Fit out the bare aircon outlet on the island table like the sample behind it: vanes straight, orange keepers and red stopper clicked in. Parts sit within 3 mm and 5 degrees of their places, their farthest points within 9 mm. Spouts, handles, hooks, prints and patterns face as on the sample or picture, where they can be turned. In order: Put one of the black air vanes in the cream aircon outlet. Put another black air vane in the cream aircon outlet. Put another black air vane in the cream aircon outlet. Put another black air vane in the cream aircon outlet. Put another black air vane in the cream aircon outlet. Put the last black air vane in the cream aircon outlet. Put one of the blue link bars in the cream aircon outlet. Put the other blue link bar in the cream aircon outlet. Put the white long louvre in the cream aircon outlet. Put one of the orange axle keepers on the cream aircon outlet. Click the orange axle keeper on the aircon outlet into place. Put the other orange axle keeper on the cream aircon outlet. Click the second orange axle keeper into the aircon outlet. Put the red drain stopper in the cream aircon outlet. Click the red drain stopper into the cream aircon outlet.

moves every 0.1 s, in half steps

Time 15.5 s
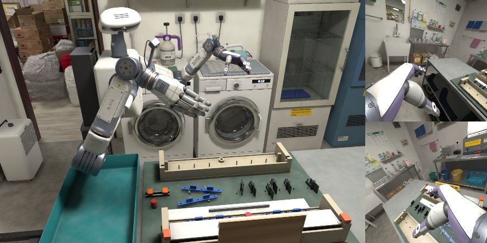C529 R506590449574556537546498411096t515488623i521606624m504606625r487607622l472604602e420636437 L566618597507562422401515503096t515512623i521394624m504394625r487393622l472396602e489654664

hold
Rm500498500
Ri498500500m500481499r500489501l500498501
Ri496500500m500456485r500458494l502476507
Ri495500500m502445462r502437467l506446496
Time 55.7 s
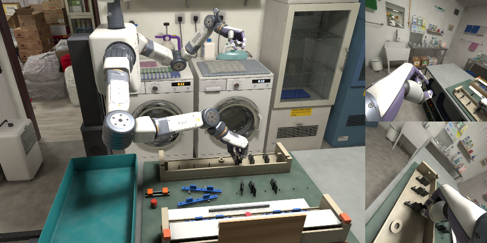C529 R549666472512599488599488500000t515539624i516552626m507544565r490542557l479541552e446611439 L566587597507562422401515503008t515470625i515437626m506457574r490459566l479461560e490623664

hold
hold
hold
Rt501504499i501496499
Rt500499500i500499500
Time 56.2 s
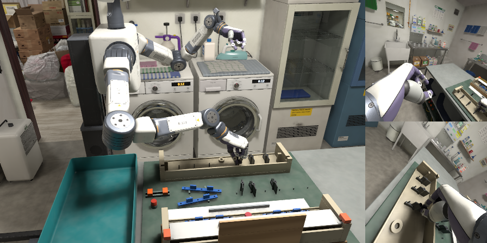C529 R549666472512599488599488499000t515539624i516553626m507544565r490542557l479541552e446611439 L566587597507562422401515503008t515470625i515437626m506457574r490459566l479461560e490623664

Rt500498500i500502500
Rt500496500i499504500
Rt500492500i498513501m500500502r500500502l500500502
Rt501492500i498516500m500499505
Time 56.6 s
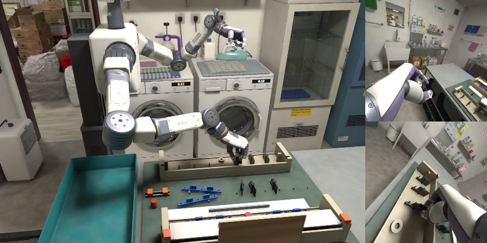C529 R549666472512599488599488499000t515536625i516553626m507544565r490542557l479541552e446611439 L566587597507562422401515503008t515470625i515437626m506457574r490459566l479461560e490623664

Rt500497500i498511500m500500506r500497504l500498505
Rt500501500i500501498m500500503r500497504
Ri501497499m499500502r500498504l500500503
Rm499499503l501500502
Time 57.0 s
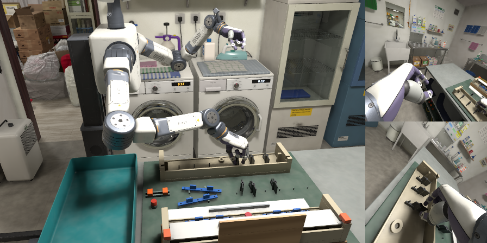C529 R549667472512599488599488499006t515532625i516562626m506544571r490539563l478539558e446611439 L566587597507562422401515503008t515470625i515437626m506457574r490459566l479461560e490623664

R500494500m500500502r500500502
R500486500m500500502l500500501
R503474497r500501501l500500501
R507460492m500500501r500501501
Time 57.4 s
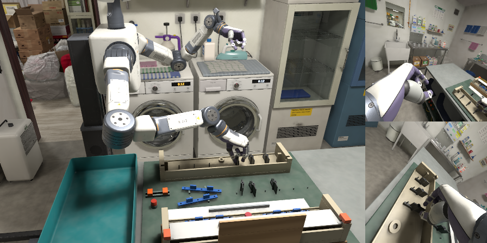C529 R549664471512599488599488499005t515532625i516562626m506543574r490540565l479539559e446610438 L566587597507562422401515503008t515470625i515437626m506457574r490459566l479461560e490623664

R519458479496502501500
R535468461492502500500
R551482442489502501500r500500501
R565486426487502500500
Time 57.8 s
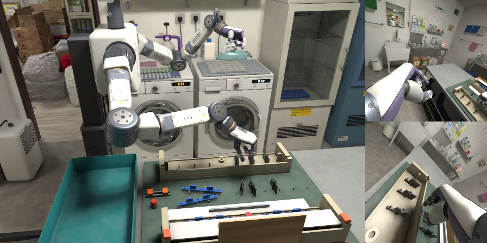C529 R555658465511598484599488499005t515532625i516562626m506543574r490540566l479539559e449609438 L566587597507562422401515503008t515470625i515437626m506457574r490459566l479461560e490623664

R571486417485502502500
R572486415483504501500
R569484417483504501500
R565486424484502499500
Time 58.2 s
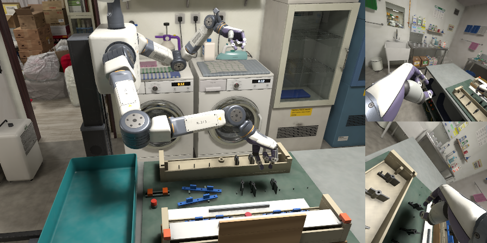C529 R570655447510596473599489498005t515532625i516562626m506543574r490540566l479539559e459613443 L566587597507562422401515503008t515470625i515437626m506457574r490459566l479461560e490623664

R553496437485502500500
R539514455490502499500
R523526473494502500500
R510528488496500499500
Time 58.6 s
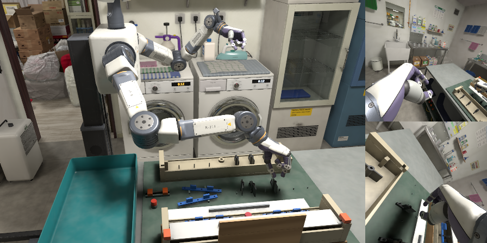C529 R576657439509594467599489498005t515532625i516562626m506543574r490540566l479539559e466616447 L566587597507562422401515503008t515470625i515437626m506457574r490459566l479461560e490623664

R503520497
R498512499
hold
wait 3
R501500502
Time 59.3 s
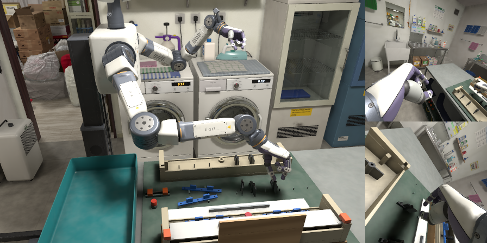C529 R576659439510594467599489498005t515532625i516562626m506543574r490540566l479539559e465617447 L566587597507562422401515503008t515470625i515437626m506457574r490459566l479461560e490623664

R505500506 B500500498
R508500509500498500500 B500500497
R511500512 B500500495
R514502517500496500500 B500500493
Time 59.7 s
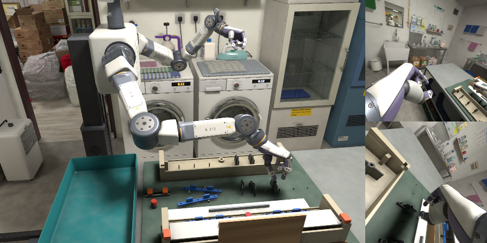C529 R577659439510594467599489498005t515532625i516562626m506543574r490540566l479539559e466617447 L566587596507562422401515504008t515470625i515437626m506457574r490459566l479461560e490623663

R518502522500496500500 B500500491
R521500527500496500500 B500500489
R524498530500496500500 B500500487
R527500535500494500500 B500500485
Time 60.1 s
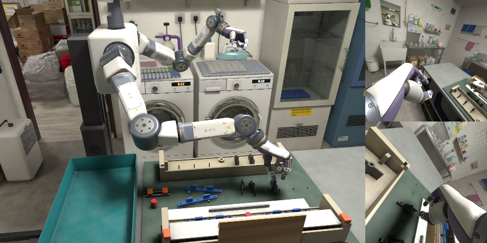C529 R576659439510594467599489498005t515532625i516562626m506543574r490540566l479539559e465619448 L567587590504562422401515507008t515470625i515437626m506457574r490459566l479461560e493623661

R530500538500492500500 B500500485
R533502543500492500500 B500500483
R536500547500492500500 B500500482
R539500550500492500500 B500500480
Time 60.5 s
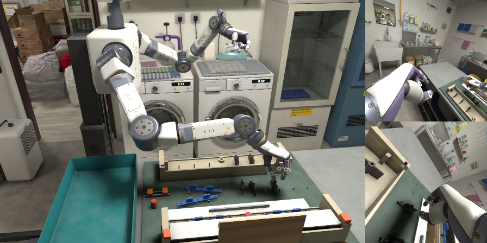C529 R576660439510594467599489498005t515532625i516562626m506543574r490540566l479539559e465621450 L567587583501562422402515512008t515470625i515437626m506457574r490459566l479461560e497623657

R542500553500490500500 B500500479
R544500555500490500500 B500500478
R545500558500490500500 B500500477
R546500560500490500500 B500500476
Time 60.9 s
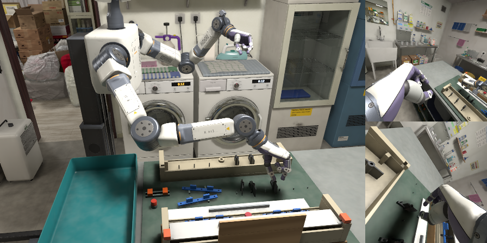C529 R576659439510594467599489498005t515532625i516562626m506543574r490540566l479539559e466623452 L568587572495562422403515518008t515470625i515437626m506457574r490459566l479461560e502623651

R548500561500490500500 B500500475
R548500563500490500500 B500500475
R550500563500488500500 B500500475
R549500565500488500500 B500500474
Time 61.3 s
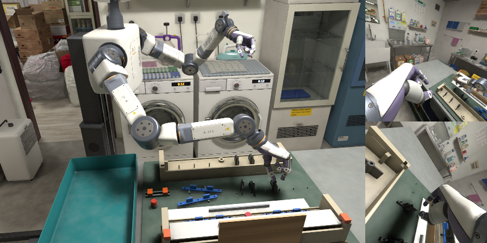C529 R576659438510594467599489498005t515532625i516562626m506543574r490540566l479539559e466624455 L567587563490562422404515524008t515470625i515437626m506457574r490459566l479461560e508623645

R551500566500488500500 B500500474
R551500566500490500500 B500500474
R552498564501490498500 B500500474
R549500565500490500500 B500500474
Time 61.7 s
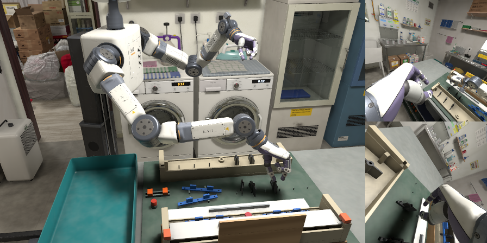C529 R576659438510594467599489497005t515532625i516562626m506543574r490540566l479539559e466623458 L566587550484562423407515532008t515470625i515437626m506457574r490459566l479461560e513623637

R547500565500488500500 B500500475
R548500563500488500500 B500500476
R546500560500490500500 B500500476
R545500558500490500500 B500500477
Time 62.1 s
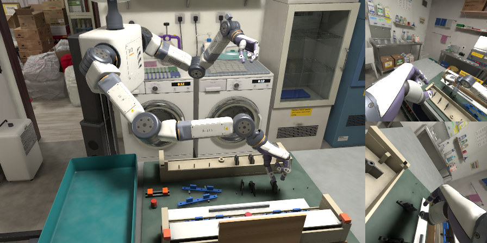C529 R576659438509594467599489497005t515532625i516562626m506543574r490540566l479539559e466622460 L564587539478562425409515539008t515470625i515437626m506457574r490459566l479461560e517623630

R544500555500490500500 B500500477
R542500553500490500500 B500500479
R541500550500492500500 B500500480
R538500547500492500500 B500500481
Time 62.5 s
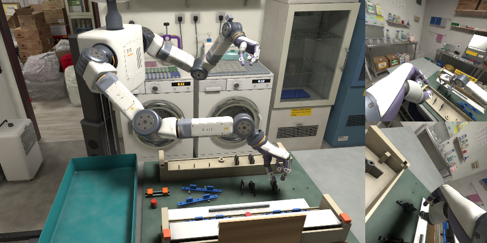C529 R576659438509594467599489497005t515532625i516562626m506543574r490540566l479539559e466620463 L562587530474562426412515544008t515470625i515437626m506457574r490459566l479461560e521623624

R535500544501492498500 B500500482
R531500541501492498500 B500500484
R529500536500494500500 B500500486
R526498533500494500500 B500500487
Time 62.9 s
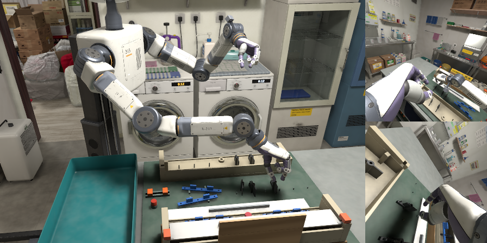C529 R576659438510594467599489498005t515532625i516562626m506543574r490540566l479539559e466619465 L560587523471562427414515548008t515470625i515437626m506457574r490459566l479461560e523623618

R522500530 B500500488
R518500524500496500500 B500500490
R515500519 B500500492
R512500514 B500500494
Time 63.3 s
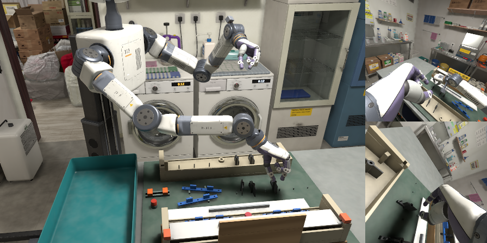C529 R576659438510594467599489497005t515532625i516562626m506543574r490540566l479539559e466618467 L558587519469562428415515551008t515470625i515437626m506457574r490459566l479461560e524623615

R509500511500498500500
B500500498
R501500502
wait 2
R500508500
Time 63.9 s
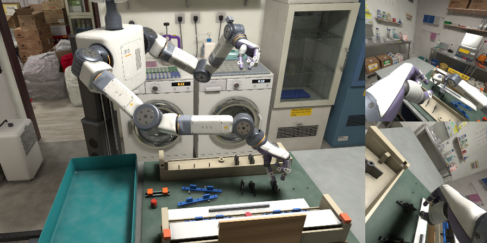C529 R576659438510594467599489497005t515532625i516562626m506543574r490540566l479539559e466617467 L558587518468562428415515551008t515470625i515437626m506457574r490459566l479461560e525623614

R501516502
R501526504
R501532504
R501534502
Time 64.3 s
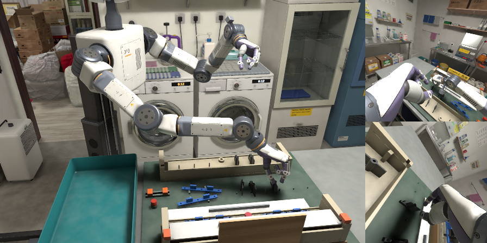C529 R576663439510594467599489497005t515532625i516562626m506543574r490540566l479539559e467618469 L558587518468562428415515551008t515470625i515437626m506457574r490459566l479461560e525623614

R502532501
R502526501
R500520500
R500512500
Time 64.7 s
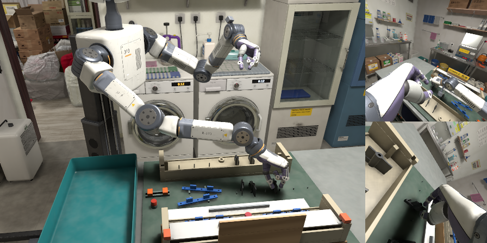C529 R576669439510594467599489497005t515532625i516562626m506543574r490540566l479539559e468619470 L558587518468562428415515551008t515470625i515437626m506457574r490459566l479461560e525623614

hold
hold
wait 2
Rt500506500i500494500
hold
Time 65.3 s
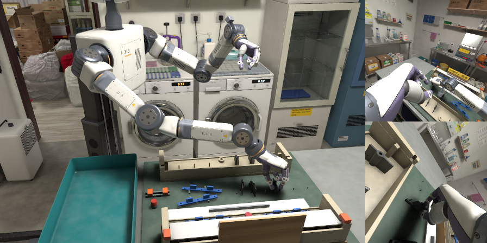C529 R576669439510594467599489497004t515533625i516561626m506543574r490540566l479539559e468619471 L558587518468562428415515551008t515470625i515437626m506457574r490459566l479461560e525623614

Rt500506500i500494500
Rt500506500i501493500
R500496500t500505500
R500486500t501504499i501495499
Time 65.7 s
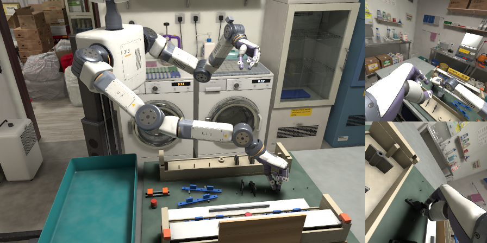C529 R576669439510594467599489497000t515539625i516554626m506543574r490540566l479539559e468619471 L558587518468562428415515551008t515470625i515437626m506457574r490459566l479461560e525623614

R500468500t501508497i501492497m500500498r500500498l500500498
R500446500m500500497r500500497l501500497
R490430505t501509497i502491497m500500497
R474424515500498500500m500500497r500500497l501501497
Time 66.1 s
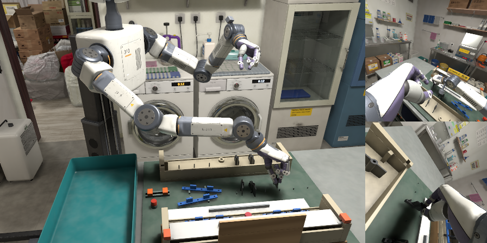C529 R576661439510594467599489497000t515540625i516553626m506543571r490540564l479539557e466618468 L558587518468562428415515551008t515470625i515437626m506457574r490459566l479461560e525623614

R448438528500496500500m500500497r500500497
R423462541
R403486552500496500500m500500497r500500497l500500498
R395498558500496500500
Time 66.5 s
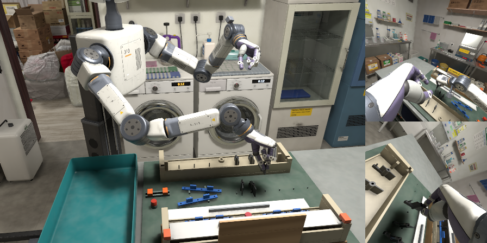C529 R566652445511594467599488499000t515540625i517553626m506543568r491540561l479540555e454626460 L558587518468562428415515551008t515470625i515437626m506457574r490459566l479461560e525623614

R392500559e406542465
R392502559501496502500m500501498r499501499l500501499
R391502561501494502500
R391504561
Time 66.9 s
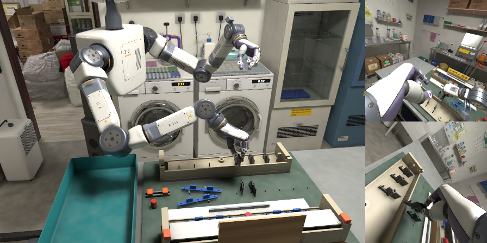C529 R543652457512594467599488502000t515540625i517553626m506544565r490540559l479541553e437633454 L558587518468562428415515551008t515470625i515437626m506457574r490459566l479461560e525623614

R396504558502496501500i500491497r500501499
R404504554502496501500
R420514544
R443530531499498502500
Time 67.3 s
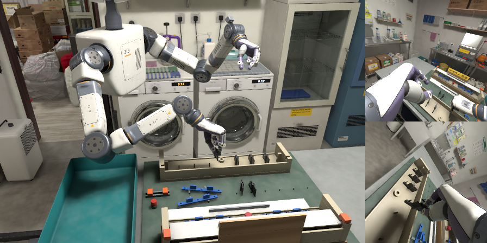C529 R527652466513594468599488505000t515540625i516553626m506544565r490541558l479541552e422637452 L558587518468562428415515551008t515470625i515437626m506457574r490459566l479461560e525623614

R468540517
R487538509
R497524503
R500514500
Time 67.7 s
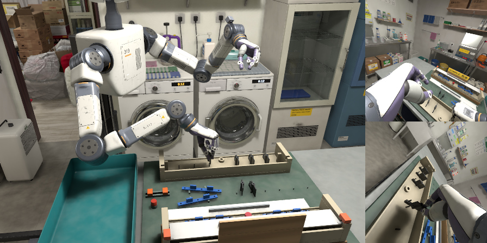C529 R521659469513594468599488505000t515540625i516553626m506544565r490541558l479541552e417639453 L558587518468562428415515551008t515470625i515437626m506457574r490459566l479461560e525623614

hold
hold
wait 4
R502502501502500501500
R502504501504502499500
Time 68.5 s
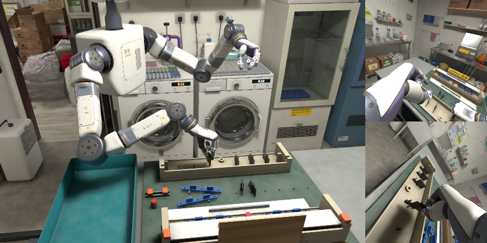C529 R521659469513594468599489505000t515540625i516553626m506544565r490541558l479541552e417639453 L558587518468562428415515551008t515470625i515437626m506457574r490459566l479461560e525623614

R502506501506504500500
R502506501507506498500
R502506501507506498500
hold
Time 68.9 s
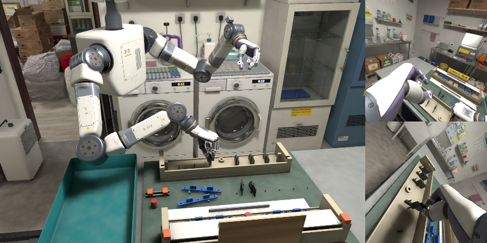C529 R521661469512595471599488502000t515540625i516553626m506544565r490541558l479541552e417640454 L558587518468562428415515551008t515470625i515437626m506457574r490459566l479461560e525623614

R500506500
R500508500
R500512500
R500512500
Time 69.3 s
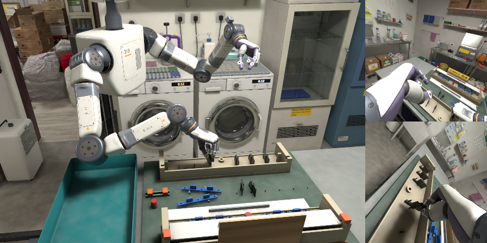C529 R522662469512595472599487501000t515540625i516553626m506544565r490541558l479541552e417640454 L558587518468562428415515551008t515470625i515437626m506457574r490459566l479461560e525623614

R500516500
R500518500
R500520500
R500516500
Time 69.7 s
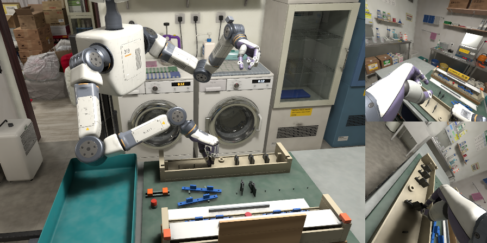C529 R522665469512595472599487501000t515540625i516553626m506544565r490541558l479541552e416641455 L558587518468562428415515551008t515470625i515437626m506457574r490459566l479461560e525623614

R500512500
hold
hold
R500502500502500501500
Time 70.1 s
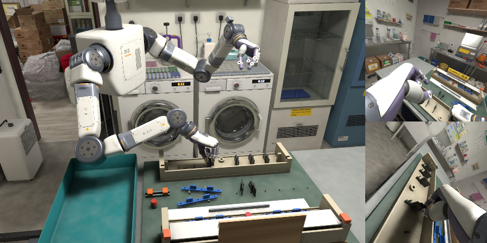C529 R522666469513595472599487501000t515540625i516553626m506544565r490541558l479541552e416642455 L558587518468562428415515551008t515470625i515437626m506457574r490459566l479461560e525623614

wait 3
Rt501504499i501496499
Rt500501500i500499500
Rt500498500i500502500
Rt500496500i499504500
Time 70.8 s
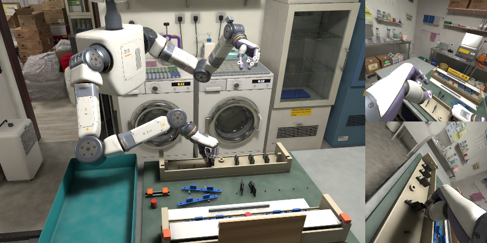C529 R522666470512595473599487501000t514539625i516554626m506544565r490541558l479541552e416642455 L558587518468562428415515551008t515470625i515437626m506457574r490459566l479461560e525623614

Rt501491499i499509499m500500502r500500502l500500502
Rt501492499i499512498m500499505l500500503
Rt500496499i499507498m500500506r500499506l500500503
Ri500502500m500501504l501498503
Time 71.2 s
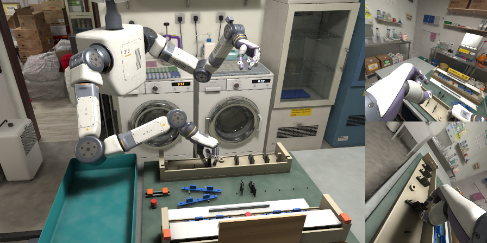C529 R522667469512595473599488501007t515531624i515563625m506544569r490541561l478541555e415642455 L558587518468562428415515551008t515470625i515437626m506457574r490459566l479461560e525623614

R500494500t500501501i500499501m500500502r500500504l501498503
R500484500t500501501m500500502r500500502l500499503
R503466497r500500502
R509446490m500500502
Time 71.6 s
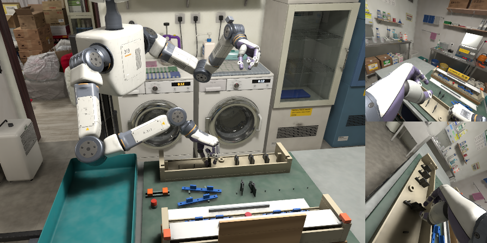C529 R522665470512595473599487501006t515531625i516562626m507544572r490540565l479539558e416641455 L558587518468562428415515551008t515470625i515437626m506457574r490459566l479461560e525623614

R527444475502500501500
R548460454504498501500
R569482433508496500500m500500501
R583492419508496500500
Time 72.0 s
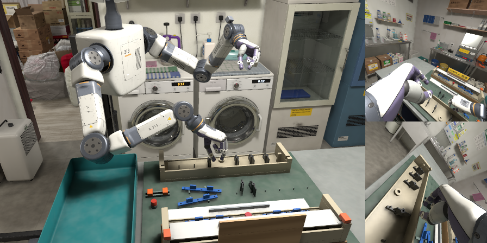C529 R529656462512596475599488502006t515532625i516562626m507544574r490540566l478539559e423637452 L558587518468562428415515551008t515470625i515437626m506457574r490459566l479461560e525623614

R589498414508496500500
R591498413508496500500
R586500416509494499500
R583500421509494499500
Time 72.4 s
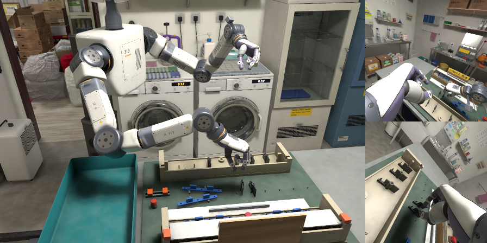C529 R546656446512598481599489504006t515532625i516562626m507544574r490540566l478539559e437630452 L558587518468562428415515551008t515470625i515437626m506457574r490459566l479461560e525623614

R569508431
R553520449504498499500
R530532469
R515532486
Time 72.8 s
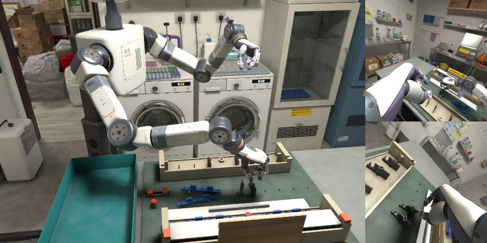C529 R557659436512598486599488506006t515532625i516562626m507544574r490540566l478539559e447625455 L558587518468562428415515551008t515470625i515437626m506457574r490459566l479461560e525623614

R504524495
hold
hold
hold
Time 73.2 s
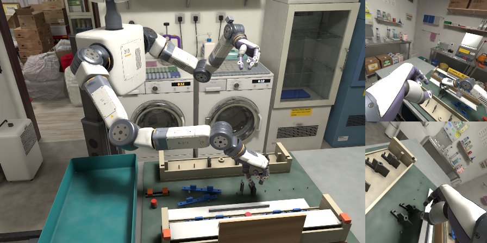C529 R557662436513598485599488506006t515532625i516562626m507544574r490540566l478539559e448626455 L558587518468562428415515551008t515470625i515437626m506457574r490459566l479461560e525623614

hold
hold
R500510500
R499518502
R499528502
